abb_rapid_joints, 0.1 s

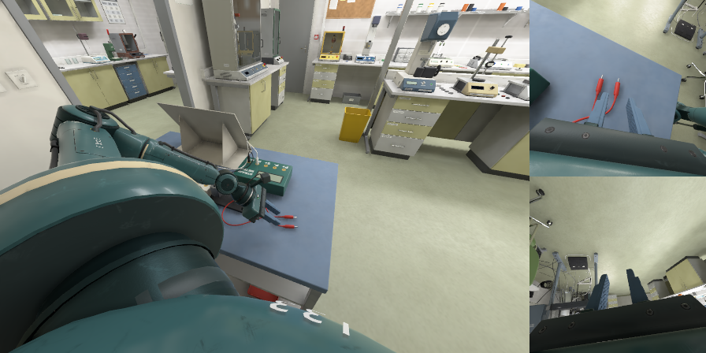R joints -24 116 28 119 -108 76 -90, 463 -415 289, 46 -41 -78, 67 75 0, 32. L joints 16 93 -55 123 99 -13 144, 367 295 60, 48 -52 -70, -73 -68 0, 32. Torso joints 448. Base. Head 46 40. Camera 88 61 536, 53 55 -64, 72 -69 0
T_ROB_R: MoveAbsJ [-24.4,116.3,28.2,119.5,-107.6,76.4,-90.5], vmax, fine, tool0;
T_ROB_R: g_MoveTo 31.5;
T_ROB_L: MoveAbsJ [16.1,93.4,-54.9,123.5,99.0,-13.3,143.9], vmax, fine, tool0;
T_ROB_L: g_MoveTo 32.5;
Set_torso [448.3];
Set_base [0.0,0.0,0.0];
Set_head [46.0,39.9];

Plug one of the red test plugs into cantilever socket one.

T_ROB_R: MoveAbsJ [-24.4,116.3,28.2,119.5,-107.7,76.4,-90.5], vmax, fine, tool0;
T_ROB_L: MoveAbsJ [16.0,86.6,-53.3,121.4,82.2,-16.5,158.9], vmax, fine, tool0;
